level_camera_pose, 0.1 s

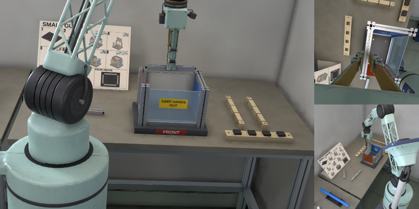R 120 664 1756, 3 100 0, 9 -1 -100, 19. Base. Camera 888, 4 44 90, 100 -9 0
R530666689503600500509499400019 B500500500

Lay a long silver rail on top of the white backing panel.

R530667689501600499509499400000
